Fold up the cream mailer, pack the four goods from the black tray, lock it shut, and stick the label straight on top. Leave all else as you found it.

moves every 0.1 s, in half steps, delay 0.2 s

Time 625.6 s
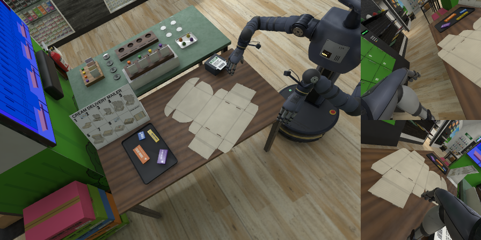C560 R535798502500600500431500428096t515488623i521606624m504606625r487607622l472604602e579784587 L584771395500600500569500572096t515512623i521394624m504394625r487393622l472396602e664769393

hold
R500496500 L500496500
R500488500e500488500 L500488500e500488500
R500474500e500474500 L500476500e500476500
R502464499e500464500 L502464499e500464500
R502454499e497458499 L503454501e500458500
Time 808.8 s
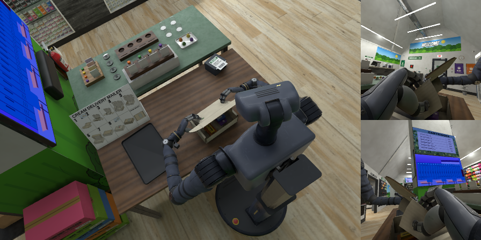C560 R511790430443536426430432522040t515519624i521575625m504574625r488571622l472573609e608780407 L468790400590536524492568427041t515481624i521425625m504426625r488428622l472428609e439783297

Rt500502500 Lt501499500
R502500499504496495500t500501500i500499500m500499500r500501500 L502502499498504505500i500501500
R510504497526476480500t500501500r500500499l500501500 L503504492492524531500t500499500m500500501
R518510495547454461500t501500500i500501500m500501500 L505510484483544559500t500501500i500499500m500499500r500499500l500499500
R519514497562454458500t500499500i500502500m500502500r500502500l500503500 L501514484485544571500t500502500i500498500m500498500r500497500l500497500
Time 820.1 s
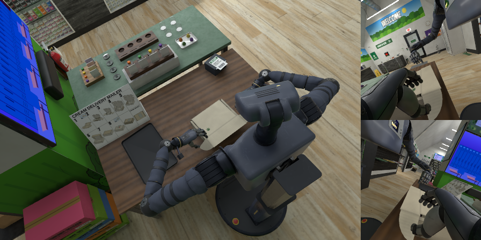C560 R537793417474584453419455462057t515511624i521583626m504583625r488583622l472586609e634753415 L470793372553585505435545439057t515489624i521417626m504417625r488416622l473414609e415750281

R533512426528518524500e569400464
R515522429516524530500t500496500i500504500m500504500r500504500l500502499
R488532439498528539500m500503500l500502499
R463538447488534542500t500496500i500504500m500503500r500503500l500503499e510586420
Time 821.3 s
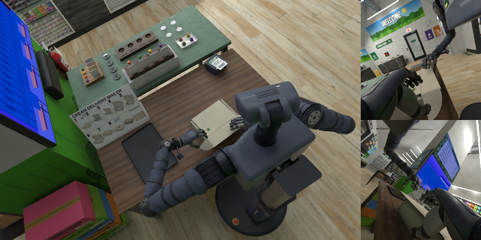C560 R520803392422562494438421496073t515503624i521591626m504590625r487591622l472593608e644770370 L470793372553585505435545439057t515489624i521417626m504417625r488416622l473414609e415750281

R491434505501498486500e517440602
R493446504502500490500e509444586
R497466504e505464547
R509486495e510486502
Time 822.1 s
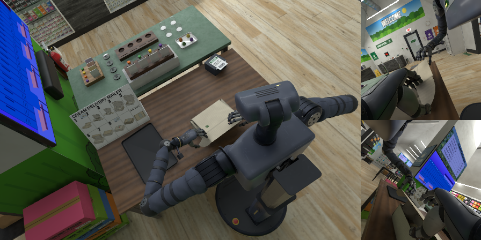C560 R521788393429570492431428493073t515503624i521591626m504590625r487591622l472593608e648757391 L470793372553585505435545439057t515489624i521417626m504417625r488416622l473414609e415750281

R579498538506462477500t500510500i500495500m500496500e517394566
R566494553509460470500t500501500i500497500r500498500l500495501e499410571
R547494568514460463500i500496500m500496500r500497500e483466554
R524500576506466465500t500501500i500499500m500499500r500496500l500497500e466544534
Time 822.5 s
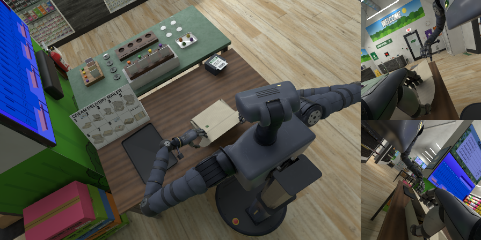C560 R538789397443580480425440472061t515511624i521587626m504587625r487588622l472590609e654740396 L470793372553585505435545439057t515489624i521417626m504417625r488416622l473414609e415750281

R495510573487478471500t500509500i500497500m500498500e440606527
R473516564474486476500t500502500i500499500m500499500e418614534
R464516551468492483500t500507500i500495500m500496500e419586538
R467514536470496491500t500495500i500499500m500499500e433554531
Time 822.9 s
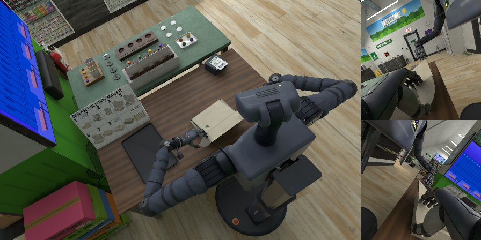C560 R541791413470589465421457457054t515515625i521584626m504584625r488584622l472586609e642752407 L470792372553585505435545439057t515489624i521417626m504417625r488416622l473414609e415749281

R480508517482498496500
hold
hold
hold
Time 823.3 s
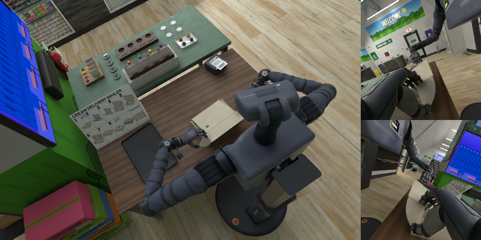C560 R537793418476584451420454462056t515512625i521582626m504583625r488584622l472586609e632759411 L470793372553585505435545439057t515489624i521417626m504417625r488416622l473414609e415749281

hold
hold
R492504493497502506500 L512504505505496493500
R484510483491506514500 L524508508510494485500
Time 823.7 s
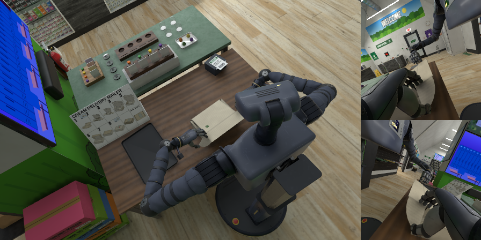C560 R537793418475584452420454462057t515511624i521583626m504583625r488584622l472586609e632759411 L470793372553585505435545439057t515489624i521417626m504417625r488416622l473414609e415749281

R484514483487508523500 L523514506515492481500
R489516488486508525500 L516516505518492479500
R491516487490508523500 L515516503519492481500
R491516487492506520500 L516516505515494485500
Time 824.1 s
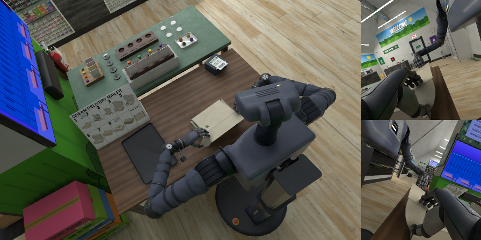C560 R533795415461575447426440470058t515510624i521583626m504583625r488584622l472586609e632765406 L475795374563576517445559441058t515490624i521417626m504417625r488416622l473414609e419756279

R492516489495504516500 L516516505512496489500
R493512490496504514500t500501500 L512514505513496491500e520524496
R495508494497502508500 L508508503t500499500
hold
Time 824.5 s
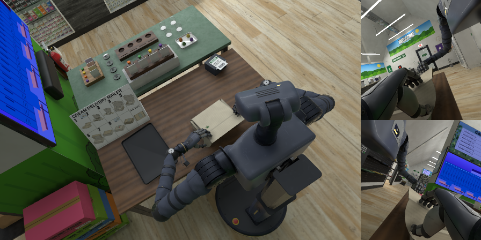C560 R531798412451568445432431475059t515509624i521583626m504583625r488584622l472586609e631769401 L478797375569568526453569446059t515490624i521417626m504417625r488416622l473414609e424762277

Lt499498500
Rt500502500
hold
Lt500498500i501500499
Lt500497500
R501498497t500502500
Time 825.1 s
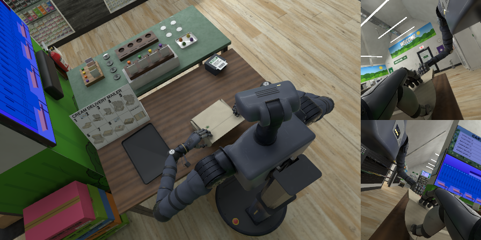C560 R531798412449566445434429476058t515510624i521583626m504583625r488584622l472586609e630771400 L479798376569566528454571447058t515490624i521417625m504417625r488416622l473414609e425763277

hold
Rt500503500 L500500500i499500501
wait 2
R495506494500500504500 L508508503504500498500
R487514489502502508500 L514514506506500499500
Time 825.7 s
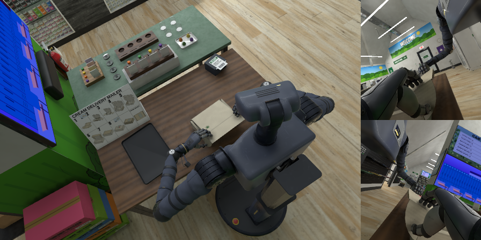C560 R531798412449566445434429476057t515511624i521583626m504583625r488584622l472586609e631771400 L479798376569566528454571447057t515489624i521417626m504417625r488416622l473414609e425763277

R485516485503502505500 L517512507507500501500
R486512487505500502500 L517510507505500506500
R490510489508498498500 L514508506502500508500
R494508492510498497500 L509506504498500510500
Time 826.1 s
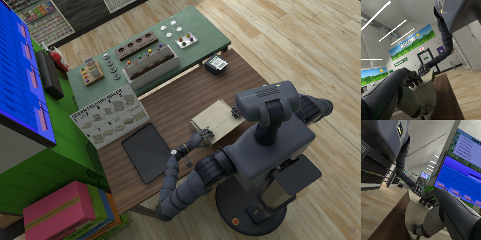C560 R528800409446565447436427475058t515511624i521583626m504583625r488584622l472586609e629773398 L481800377569565531454573450057t515489624i521417626m504417625r488416622l473414609e427766277

hold
Rt501502500
Li501501499
Lt501497500
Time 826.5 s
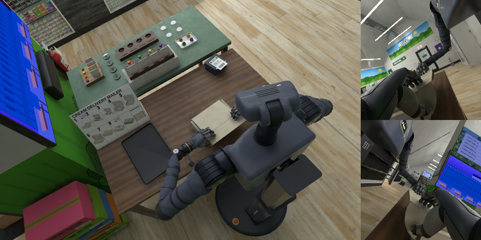C560 R527802408447568449436429471059t515510624i521583626m504584625r488584622l472586609e629773398 L483801378566569531450570450059t515490624i521417625m504417625r488416622l473414609e427766278

R498504496502500499500t501503499 L502504499501500502500
R500514496506500503500m501499500 L504514498507500505500i500501500
R503526496513500507500i501500500 L504526498511500508500m500501501
R503532496514500509500t501504500 L504532498514500509500t500496500i500501501
R500532496516500509500m500499500 L504530500515500512500
R498526496526500511500e503504489 L505524502519500519500m500501500
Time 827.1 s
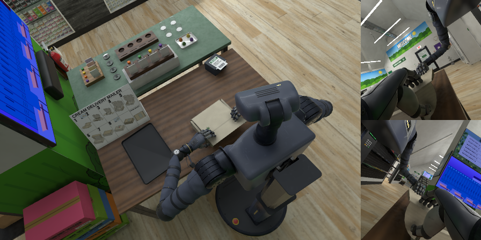C560 R528804408445569453438429468059t515510624i521583626m504584625r488584622l472586609e629774397 L483804377563570534447571453059t515490624i521417625m504416625r488416622l473414609e428767278

R496518497533500512500t500504501i500499499 L506518503523500526500
R495512496531500511500 L505512502522500525500t500495500i499500500
R496506497524500508500 L504506503517500520500t500494500e499496494
R497504499521500505500 L502502504513500516500t499493500
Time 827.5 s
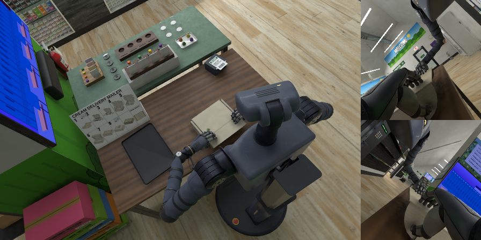C560 R527810408439572468444432453059t516509624i522583625m504583625r488584622l472586609e630775393 L483810378551573545436568464060t516492624i521417626m504417626r488416622l473414609e432769275

R498502501516502505500t498506500i499499501 L500502504509500513500m500500499
R498502501511502503500t498506500m499499500 L501502502507500510500t498492500
R500502500506500503500t498506500 L500500500505498506500
R501502502505500502500t498506500 L499500498i501501500
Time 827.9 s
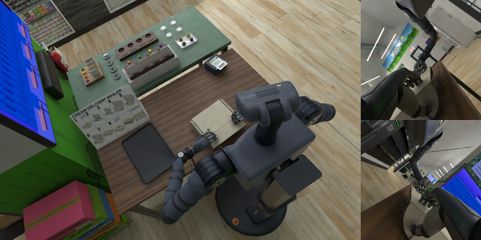C560 R527811408436573478446436445059t517509625i521584625m504583625r488584622l472586609e631775392 L483811378544574552429564470059t516491625i520417625m504418626r488416622l473414609e431769275

R501502502505500502500t498505500m501500500 L497502499503500505500
R502502504508500503500i501498500 L497502499506500508500t498494499i501502500
R502504504514502504500t498504499i501497500 L496502497510500511500
R502504504522502507500 L496504497514498518500
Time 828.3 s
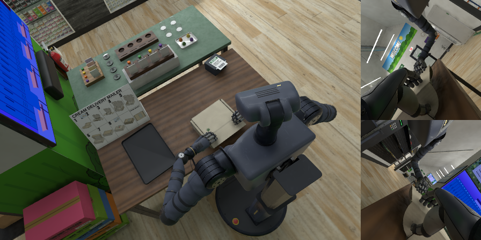C560 R527811409434573481448438442057t515511625i520585625m504583625r488584622l472586609e632775391 L483811378540574554427562471057t516488625i521416625m504417625r488416622l473414609e431768273

R503506505526504507500t499502499i500495500 L495504498517496520500t499498500i501504500
R502506504518502504500t499500500 L497504499512498514500t499500500i501505500
Rt501497500i500493500m499499500 L498504501t501504501i500506500
Rt501496500i500492500 Lt501505501i500507500
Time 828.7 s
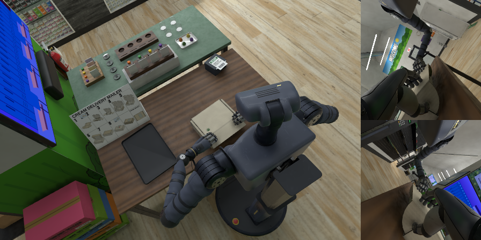C560 R527811410430571492450444435056t514515624i521587625m504584625r488584622l472586609e634774388 L482811378531572562421556476054t514484624i521414625m504417625r488416622l473414609e433767270

R500504504502502499500i500491500 Lt501504500
Rm500498500 Li500508500
Ri501490500m500499500
R500504504497502495500t500495501i501494501m500504500r500504500l500504500 Li500508500
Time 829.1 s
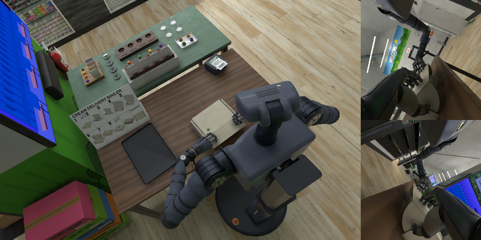C560 R527811410430571495450445433059t515511624i521587625m504584625r488584622l472586609e634774387 L482811378530571564419555477058t514489625i521414625m504417625r488416622l473414609e433767270

R498494513482508475500t500491501i501499501m501510500r500508500l501506499 Li500509499
R494484519470516452500t501496500i500496500m501505500r500503500l500503500e508460566
R489480517478526446500t501491500i500505501m500509500r500508500l500507497e513442577
R487480509492532450500t500491500i499509500m500508500r500509500l500508497 Li501509500
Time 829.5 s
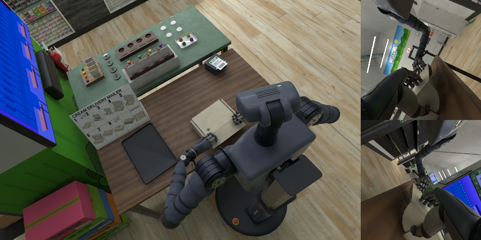C560 R528810411439578491441446440069t514505625i522587626m504590626r487590622l473591609e635770394 L482811378530571564419555477058t514489624i521416625m504417625r488416622l473414609e433767270

R486480503500534453500i499512500l500507497
R481478499499536455500t500495500i499509499m500505500r500505499l500504498
R474480493499542460500t500496500i500506499r500504499l500503499 Li500510500
R469482489498544462500t500495499i500505499m500505500r500505500l499504498e448540514
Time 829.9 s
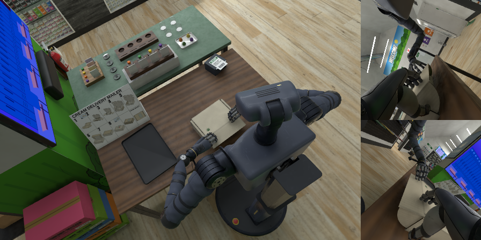C560 R526807413471596496413472460087t515495625i521597626m504598626r487598622l472598606e634762406 L482811378530571564420555477058t514489624i521416625m504417625r488416622l473414609e433767270

R469482489498546462500r500504500e429554510
R462484484497558465500t500496499i500504499m500505500r500505500l500504498e411566502
R448488473498576474500r500503500e390580479
R443498465501582493500 Li500510499
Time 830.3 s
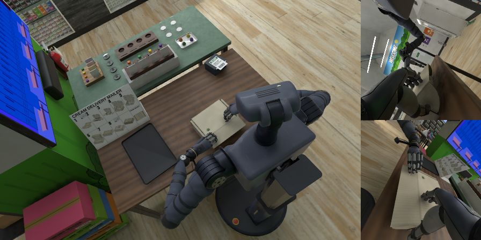C560 R521803410499600500400499493096t515490624i521604625m504603626r487604622l472602604e620773408 L482811378530571564420555477058t514489624i521416625m504417625r488416622l473414609e433767270

R446512463509574518500
R462522470514556531500 Li500511499
R482524482515530528500
R494524492514512522500 L493484504
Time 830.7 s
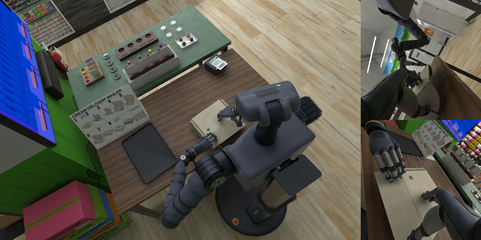C560 R510803404500600500410500543096t515488623i521605624m504606626r487607622l472604602e607785398 L482811378530571564420555477058t514489624i521416625m504417625r488416622l473414609e433767270

R498524496511502517500 L487442509e462464504
R501522497507498510500t502502501 L484424526489496501500t501495500i500497500m500505500r500505500l500505500
Rt503504502 L484442547474490502500i500492501
R501518502t504505502 L482460564464486501500t500495500i500492501r500505500l500505500
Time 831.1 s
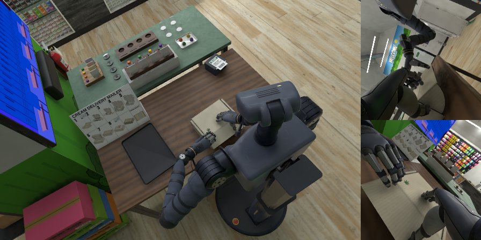C560 R507806402481598512419478554096t512485622i521606624m504606625r487607622l472604602e613788385 L480803379529572563419554476052t514489624i521426625m504417625r488416622l473414609e426761273

L480464569462484500500t500496500m500504500r500505500l500504500
Rt505506502 L478468579457482500500t500494500i500506500m500501500r500505500l500505500
L476476601450478499500m500505500r500506500l500506500
Rt505507503 L474482618444474500500t500490500i500512500m500511500r500506500l500506500
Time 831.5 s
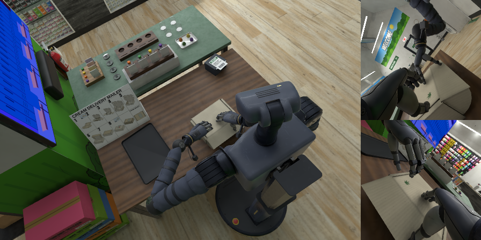C560 R507806402481597513419477554096t513484622i521606624m504607625r487607622l472604602e614788385 L477795390523585547421545458048t515483624i521418626m504423625r488422622l473421609e417757286

Rt505507503m500499500 L480494633450480499500t500490500i500512500m500511500r500512500l500512500
Rt506508503 L488508644464490496500t500490500i500513500m500511500r500512500l500511500
Rt506509503m500499500 L496518647475498495500t500497500i500506500m500504500r500506500l500505500
L497520631480500497500t500497500i500506500m500505500r500506500l500505500
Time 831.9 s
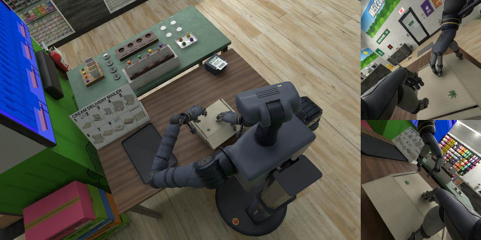C560 R507806402481597513419477554096t514485622i521606624m504607625r487607622l472604602e614788385 L471792414518597515430524432027t515473624i521430626m504433625r488432622l473430609e417761318

Rt506510503 L496516604485500497500t500497500i500506500m500505500r500505500l500505500
L498510556t500496500i500506500l500505500
Rt505510503 L499504516t500495500m500504500
Rt505510503m499497501 Lt500495500
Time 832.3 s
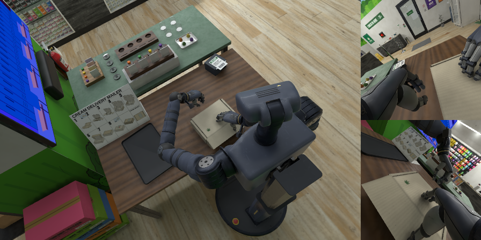C560 R507806402481597512419477554096t515486622i521606624m505608625r487607622l472604602e614788385 L471795442522598497431513429012t515468624i521441626m504441625r488442622l472440609e430758351

L497502499502500499500t500494498i500504498m500502499
Lt500499500i500501500m499500500
Rt506510503m500496501 Lm500500501
Lm500500501
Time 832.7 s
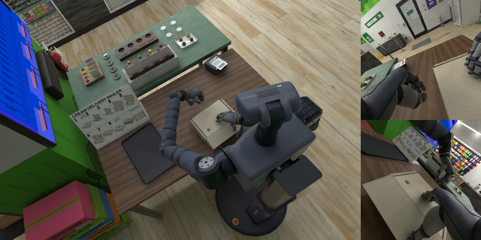C560 R507806402481597513419477554096t514487623i521606624m504608625r487607622l472604602e614788385 L471796443522598498431514429003t515462624i521445625m504444625r488443622l472442609e430758351

Rt506511503
Rm500495502 L496502502
L496502502
L496500502
Rm499494501
Rt506510503
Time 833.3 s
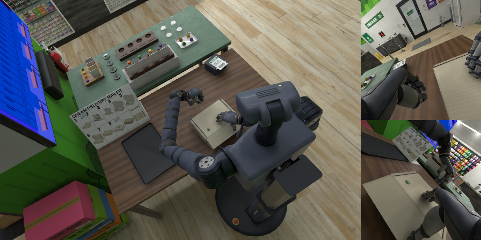C560 R507806402481597513419477554096t515487623i521606624m504608626r487607622l472604602e614788385 L471796443522598498431514429004t515463624i521444626m504444626r488443622l472442609e430758351

L498502501
Rt507509503m500493501 L502510499
Rt507509502 L506520499
L512534498
L516546496
Rt506509502 L516552496500502500500
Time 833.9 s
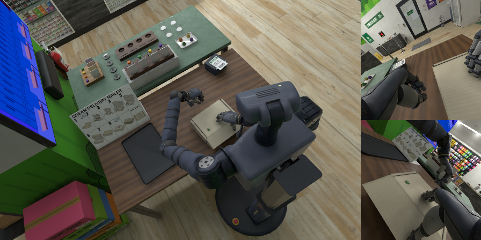C560 R507806402481597513419477553096t515487623i521606624m504607625r487607622l472604602e614788385 L471798443522598498431514429004t515463624i521444626m504444626r488443622l472442609e431759351

Rt506510503i500498501m500491501r500498500l500499501 L514552497
R497520499503502505500t505508502m500491500 L511546499
R497526499507502512500i500499500m500492500r500499500 L508538498
R497530499507502514500t502508502i500498500r500498500l500499501 L511524492
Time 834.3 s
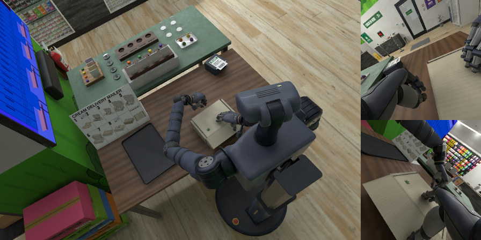C560 R507806402481597513419477553096t515487622i521605624m504607625r487606622l472604602e614788385 L475808442522598498431514429004t515463624i521444626m504444626r488443622l472442609e434764350

R497530499507502514500t503508503i500497501r500499500l500501499 L515510481
R500526500514502522500t502509503m500497501r500494500l500496502 L509502484
R507518496525502539500t503518504i500492502m500495501e556482418
R507516496529500541500t503530504i500486503m500493501r500494500l499497502 L499502498
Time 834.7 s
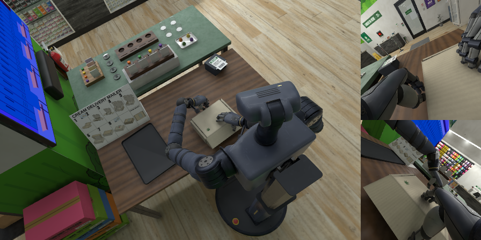C560 R507808402472594519422466553096t513488623i521603625m504604624r487604622l472602604e618787381 L478813439522598498431514429004t515463624i521444626m504444626r488443622l472442609e436766348

R501518497523498531500t503540501i499482503m500491501
R489518506517498523500i499486501 Lt501499500
R481516512511500517500t502525499i500492500m500497500r500498500l500499500 Li500500499
R482512516509500513500t500509498i500500498r500497500l500498501
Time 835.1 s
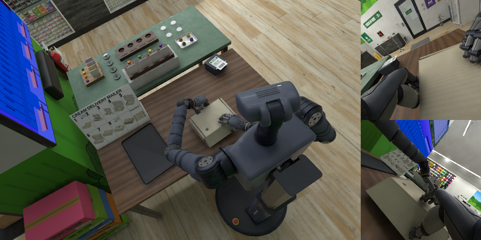C560 R507809402450580534434440545077t514502626i521591628m504596626r488597622l472597606e627784364 L478813439521598498431514429003t514463624i521444626m504444626r488443622l472442609e435767347

R482510521507500510500t499501499i501503499r500496500l500498501 L507502496i501500499
R481508524505500506500t499498499i500504499r500495500l500496502 Li501500500
R480506526t499497499i500503499r500495500l501495502 Lt503500500
R482506530
